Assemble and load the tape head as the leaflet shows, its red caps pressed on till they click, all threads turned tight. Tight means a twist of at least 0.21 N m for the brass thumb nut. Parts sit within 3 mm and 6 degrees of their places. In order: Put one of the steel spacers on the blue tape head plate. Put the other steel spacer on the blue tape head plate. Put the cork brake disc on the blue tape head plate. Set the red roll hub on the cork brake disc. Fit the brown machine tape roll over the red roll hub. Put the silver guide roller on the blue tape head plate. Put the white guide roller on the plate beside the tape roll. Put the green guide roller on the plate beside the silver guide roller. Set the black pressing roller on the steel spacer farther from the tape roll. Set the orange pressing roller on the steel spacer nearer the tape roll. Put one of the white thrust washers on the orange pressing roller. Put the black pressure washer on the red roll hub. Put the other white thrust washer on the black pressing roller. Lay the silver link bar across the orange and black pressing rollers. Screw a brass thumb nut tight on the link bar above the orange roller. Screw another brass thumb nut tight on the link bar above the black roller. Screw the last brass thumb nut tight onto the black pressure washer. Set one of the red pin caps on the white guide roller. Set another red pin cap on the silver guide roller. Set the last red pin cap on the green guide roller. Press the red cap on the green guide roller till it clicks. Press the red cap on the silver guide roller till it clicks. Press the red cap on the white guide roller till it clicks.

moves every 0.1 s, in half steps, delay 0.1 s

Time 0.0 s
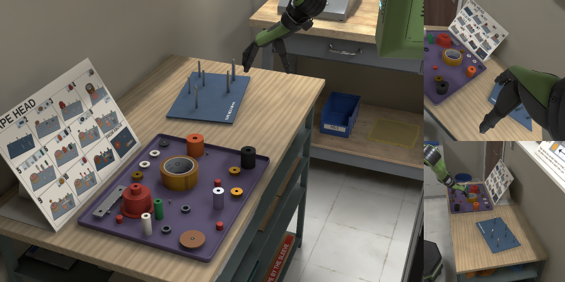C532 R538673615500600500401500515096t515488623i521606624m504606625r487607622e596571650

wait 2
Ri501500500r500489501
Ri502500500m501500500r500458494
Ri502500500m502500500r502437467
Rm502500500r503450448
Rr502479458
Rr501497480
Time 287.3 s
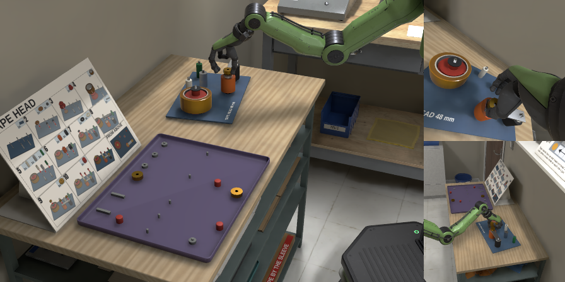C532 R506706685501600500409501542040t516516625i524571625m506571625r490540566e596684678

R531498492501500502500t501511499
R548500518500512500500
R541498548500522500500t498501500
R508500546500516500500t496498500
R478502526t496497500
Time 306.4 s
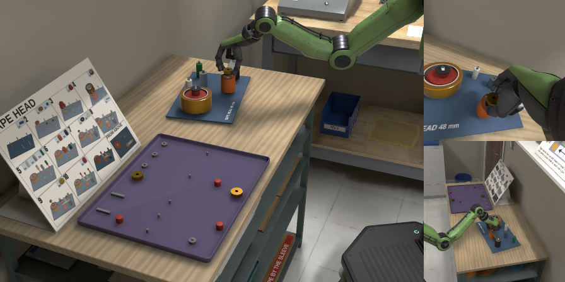C532 R511707687489599493418495557037t515521624i524573625m507572625r490540566e604690682

R499498496519470488500
R499500496518470486500
R499500496518470486500
R499500496519470488500
R499500496517472489500
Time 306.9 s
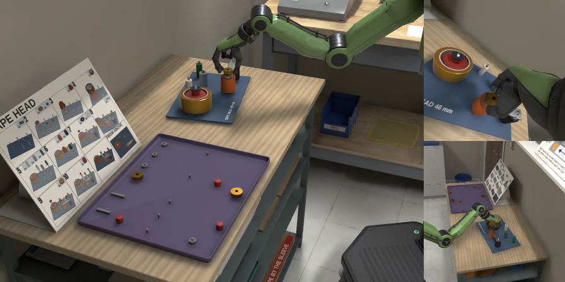C532 R511707687501600510405498532037t515521624i524573625m507572625r490540566e601688680

R499498496510482494500
R499498498
hold
R500500500500500500500
hold
R500500500t500503500i500496500m500495500
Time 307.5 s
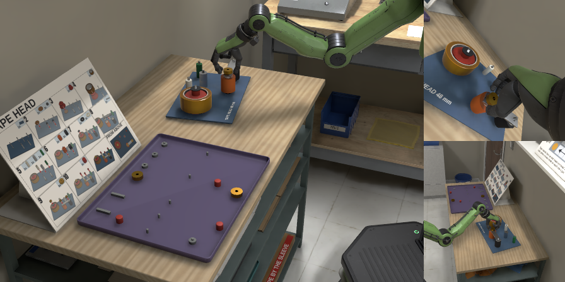C532 R511707687504599517402500521037t515521624i524573625m507572625r490540566e600688679

Rt500504500i500495500
Ri500495500m500494500
Rt500503501i500495500m500494500
Rt500498500i500495500m500499500
Ri500494500
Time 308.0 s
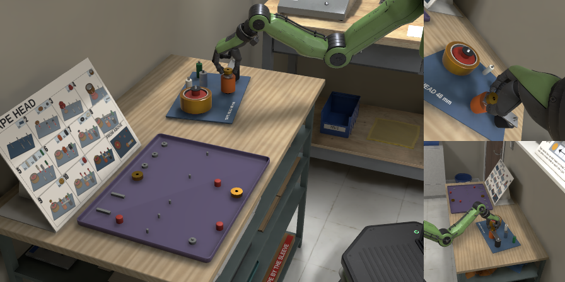C532 R511706687504599517402500521028t515523625i524566626m507566626r490540566e600688679

Rt500507499i500497499m500495498
Rt501518496i499493497m499490496r500500498
Rt502527492i498488495m499486494r500500497
Rt501522494i498490497m499488496r500500497
Rr500500497
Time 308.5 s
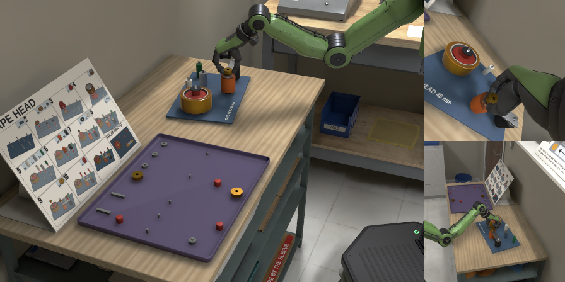C532 R511707687504599517402500521024t516526624i524564625m506565625r490540563e600688679

Rr500500497
Rr500500497
hold
Rm500488495r500501497
hold
hold
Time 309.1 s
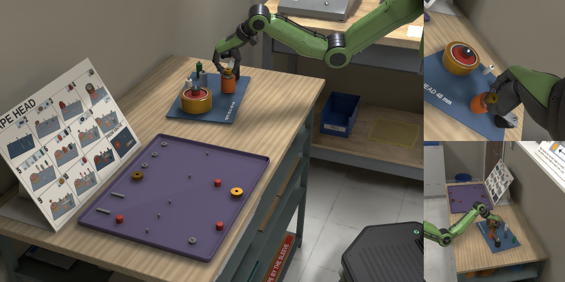C532 R511707687504599517402500521024t515526624i524564625m506565626r490541558e600688679

Rr500501498
hold
hold
R501500502492514501500
R501500504484526504500
R501500504481532507500
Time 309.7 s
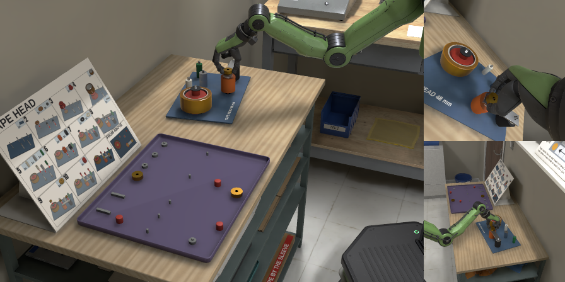C532 R511707687504599510405500530024t514525624i524564625m507565626r490542556e600688680

R501500504481532507500t503524493i498490497m499487495r500501500
R502500506481532507500t505527491i498489496m499485494
R502500506484530509500t507529490i498487496m499484493
R503498503490518506500
Rt510529490
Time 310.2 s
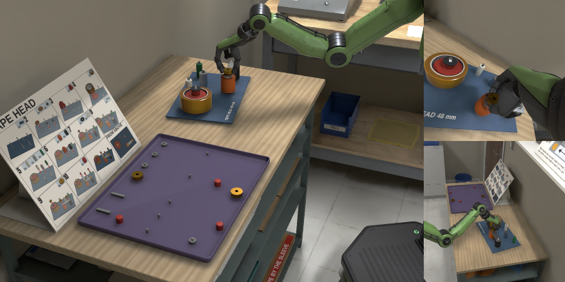C532 R511707687497600495415500553022t510527624i525562625m506565626r490543556e601688681

Rm499483493
hold
R501500502
Rt512529490
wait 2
R501498504494510502500
R501500504491516506500t513529489i497487495
R503500503490518506500
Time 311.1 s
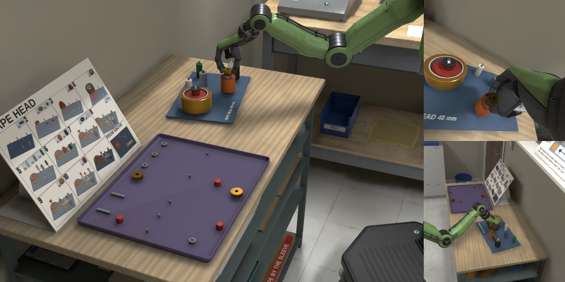C532 R511707687495600492418500557022t510527624i525562625m505565625r490543556e602689681

R504500505490516506500
R503500503493512505500
R503500503t515529489m500483492
hold
hold
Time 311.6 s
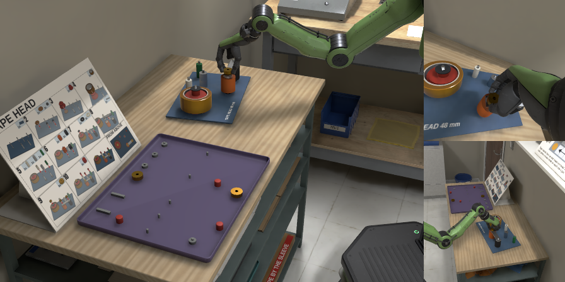C532 R511707687491599489422500563023t511527624i525563625m506566625r490543556e603689682

hold
hold
Rt516529489i496486495
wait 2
Rt509515496i498493498m499491497
Rt499500500i501500500m500499500
Rt492497500i501502500m500501500
Rt493497500i500503500m501502500
